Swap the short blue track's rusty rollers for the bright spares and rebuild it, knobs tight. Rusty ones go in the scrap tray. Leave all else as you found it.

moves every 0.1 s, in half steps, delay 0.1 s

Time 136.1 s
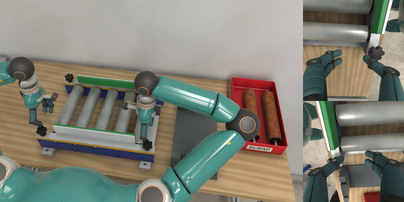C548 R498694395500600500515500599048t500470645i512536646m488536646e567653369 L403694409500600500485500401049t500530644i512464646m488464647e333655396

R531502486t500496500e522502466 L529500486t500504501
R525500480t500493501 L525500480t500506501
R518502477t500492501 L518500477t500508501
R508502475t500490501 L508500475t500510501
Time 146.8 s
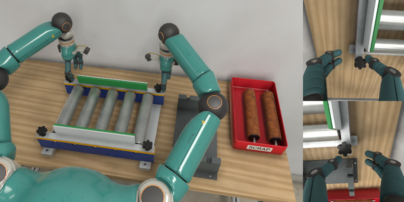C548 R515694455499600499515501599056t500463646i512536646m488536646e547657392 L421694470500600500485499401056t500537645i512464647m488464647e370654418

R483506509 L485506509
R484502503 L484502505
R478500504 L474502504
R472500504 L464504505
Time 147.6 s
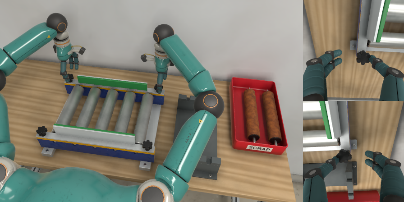C548 R510695453500600500513500599057t500462645i512536646m488536646e546657393 L414694471500600499486499401066t500547646i512464647m488464647e366655418

R500500476500488500500t500507499e521494482 L491502487t500484499
R497500488500472500500t500501500 L490502469502498502500t500483498
R494500494500452500500t500498500 L492502473500486500500t500486498
R496500494500436500500t500497501 L497500488500468500500t500492499e489490491
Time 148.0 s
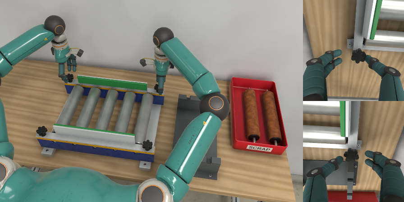C548 R509695451500600500493500600054t500465645i512536646m488536646e549657391 L413694466500600500491500400050t500531644i512464647m488464647e361655416

R496500494500430500500 L502500496500444500500t500503501
R496500494500434500500 L502500496500426500500t500507501
R494500496500448498500 L502500496500420500500t500507501
R496500498500466498500e500498498 L502500496500422500500
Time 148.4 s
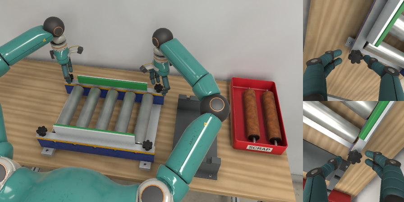C548 R509695450500600500449500586056t500463646i512536646m488536646e549658391 L413695465500600500540500408054t500535645i512464647m488464647e361653415

R498502498500482500500 L502500496500438500500
L502500498500458500500
R500500500 L502500500500480500500
L500500500500494500500
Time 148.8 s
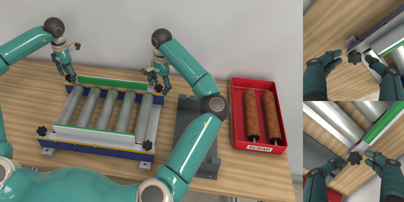C548 R508695449500600500442500581056t500463646i512536646m488536646e549658391 L414695465500600500568500426056t500537646i512464647m488464647e360653414

hold
hold
hold
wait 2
R500500500500496500500t500509500i500492500m500492500 L502500498500514500500t500491500i500508500m500508500
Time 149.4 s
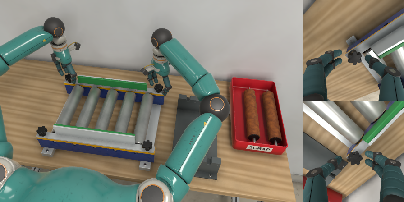C548 R508695449500600500442500582056t500463646i512536646m488536646e549658391 L413695465500600500568500427056t500537646i512464647m488464647e360653414

R500500500500494500500t500512500i500488500m500488500 L502500498500528500500t500488500i500512500m500512500
R500500500500492500500t500512500i500488500m500488500 L502500496500542500500t500488500i500512500m500512500
R500500500500490500500t500513500i500488500m500488500 L502500494500550500500t500487500i500512500m500512500e500498500
R500500500500492500500t500513500i500488500m500488500 L502500496500544500500t500487500i500512500m500512500
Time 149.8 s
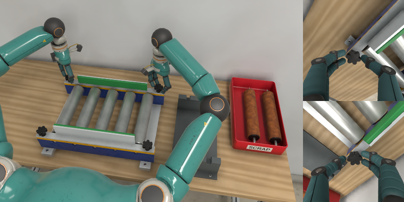C548 R508695449500600500437500578030t500476646i512523646m488524647e549658391 L414695464500600500544500410031t500524646i512476647m488476647e360653414

R500500500500494500500t500503499i500496500m500495500 L502498498500532500500t500495498i500504499m500503499
Rt500511495i500492497m500493497 L500500498498518500500t500484492i500511495m500511495
Rt500523488i500483492m500484492 Lt500474486i500519491m500520491
R502502500t500532483i500476490m500477490 Lt500470484i500523490m500523490
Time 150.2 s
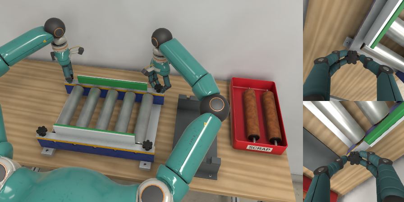C548 R508695450500600500435500576025t500479645i512521646m488521646e549658391 L414695464500600499530499405025t500521645i512479646m488479646e360653415

Ri500477490m500478491
Rt500531484i500475490m500477491 Lt500470484i500524490m500525490
R500498500500504500500 Lt500470485
R498498500500530500500t500526488i500479492m500481493
R498498500500560500500t500524490i500481493m500482494 L500498500500504500500
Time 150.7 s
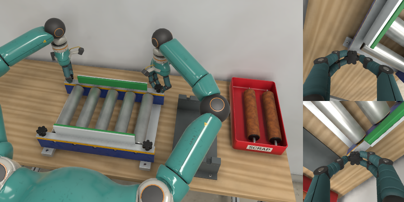C548 R508695449500600500438500579024t500480645i512521646m488521646e549658391 L414695464500600500530500405024t500520645i512479646m488479646e360653415

R498498500500580500500t500527488i500479492m500480493e498488496 L498498500500526500500
R498498500500590500500t500530485i500477490m500477491 L498498500500548500500
R498498500500588500500t500531484i500476490m500476490 L500498500500560500500
R500500502500578502500 L500498500500560500500i500526490m500521491
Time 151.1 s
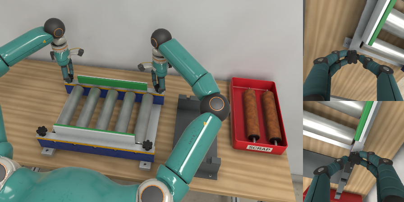C548 R508695449500600500492500600023t500480645i512519646m488521646e549657390 L414695464500600500507500400023t500520645i512479646m488481646e360654415

R500498502500564502500i500478491m500475490 L500498498500554500500
R504498500498552500500i500480491e498490496 L506498498500548498500t500473486i500528488m500518492e500498500
R506498498498550500500i500484493m500473489 L504498498500550500500
R506498498500554500500 L504498496500552500500
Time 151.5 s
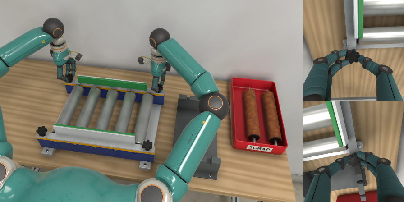C548 R507695450500600500536500593019t500482644i512515645m488522646e548655390 L413695464500600500469500405020t500518644i512477646m488484645e359655415

R506498498500552500500 L504498496500550500500
R506498496500544500500 L504498496498544500500
R506498496500528500500 L504498496498528500500
hold
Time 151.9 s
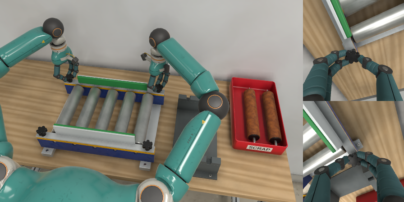C548 R507695450500600501564499577020t500482644i512515645m488523646e548655390 L413695465500600500440500420020t500517644i512477646m488484645e359656415

R506498496498506500500 L506498494500504500500
hold
hold
Rt500528486m500471488
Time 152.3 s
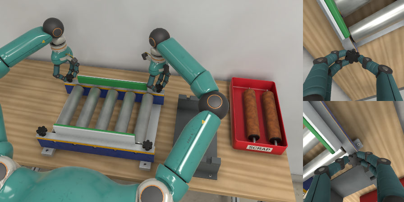C548 R507695450500600500565500576020t500482644i512515645m488523646e548655390 L413695465500600500439500421020t500518644i512477647m488484645e359656415

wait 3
Rt500515494i500492497m500485495 L506496494t500486495i500516495m500509497
R506496496t500499500i500499500m500499500 Lt500501500i500501500m500501500
Rt500498500i500501500m500501500 L506494494t500501500i500499500m500499500
R506496496t500498500i500503500m500502500 Lt500502500i500498500m500497500
Rt500497500i500504500m500503500 Lt500503500i500497500m500496500
Rt500492500i500512500m500507500 Lt500509500i500493500m500489500
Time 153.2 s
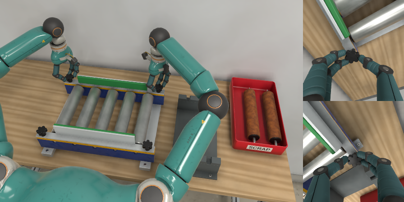C548 R506695450500600500566500575026t500479645i512517645m488526647e548655390 L413694464500600500438500422026t500520644i512473647m488482646e359656415

R508496495t500483500i500524500m500517499 L506496496t500518501i500484499m500478500
Rt500485501i500526500m500513500 Li500488500m500476500
Ri500520500m500506500 Li500494500
Ri500505500 Lm500496500
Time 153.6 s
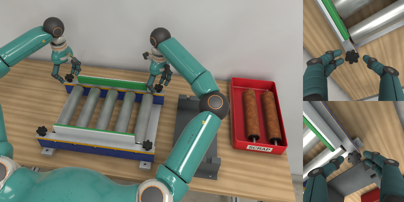C548 R508694449500600500567500575058t500464645i512539646m488539647e548655390 L414694464500600500437500422058t500536645i512461647m488461646e360656415

R498498500t500494500i500501501m500502500 L498498500t500505500i500498500m500499501
R500486500t500487500i500507501m500511500 L500486500t500513500i500489500m500492501
R500470498t500482500i500513501m500516500 L500468498t500518500i500483500m500486501
R497452492t500486500i500512500m500514500 L499452492m500487500
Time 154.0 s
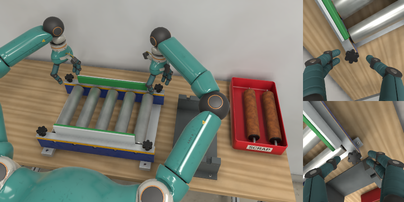C548 R507692450500600500567500575074t500454646i512546647m488545647e547654390 L413692464500600500437500422073t500545646i512456647m488455647e361654415

R497440482e491468489 L497442482
R500432466 L492434469
R505434452500496500500 L485434457500498500500
R510452441504480498500 L476452446504482500500e462476469
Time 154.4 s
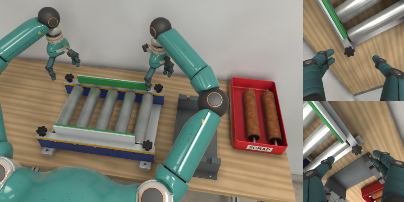C548 R507679444500600500566500575094t500444646i512555647m488555647e547647386 L412679459500600500438500422095t500556646i512445647m488445647e360649412

R515472437508462497500 L466474440506464498500e441482460
R519482424508452495500 L459484431506456496500
R522486414508450495500 L454486425506454496500
R524488416506454496500 L457488427506458498500
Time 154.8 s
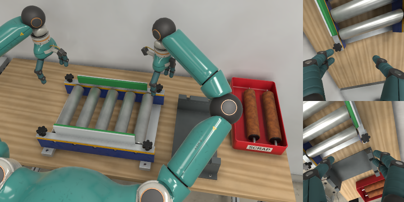C548 R511673430502600506542494590095t500443646i512555647m488555647e558647376 L405673445502600505460506409095t500556645i512444647m488444647e346647403

R521488426504460496500 L461490437506464498500
R514492447504470498500 L472492452504474498500
R510494465502480500500 L482494469502482500500
R507498483 L491498485500490500500
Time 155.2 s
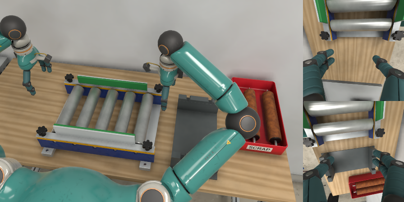C548 R515671415501599511515489598095t500443646i512555647m488555647e565648367 L397671432501599511484511402095t500556645i512444647m488444647e337647396

hold
hold
R498500500
hold
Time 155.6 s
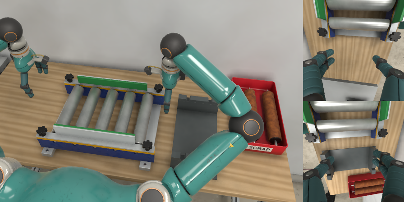C548 R515671414501599510515490598095t500443646i512555647m488555647e566648367 L396671432501599511486511402095t500556645i512444647m488444647e337648395

hold
hold
hold
hold
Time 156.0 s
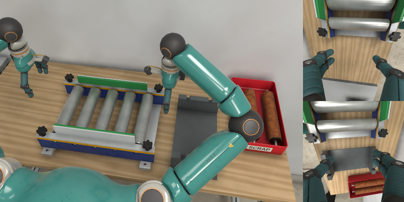C548 R515671414501599510515490598095t500443646i512555647m488555647e566648367 L397671432501599510486510402095t500556645i512444647m488444647e337648395

hold
hold
hold
hold
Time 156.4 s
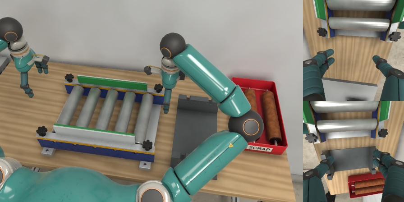C548 R515671414501599510515490598095t500443646i512555647m488555647e566648367 L397671432501599510486510402095t500556645i512444647m488444647e337648395

done
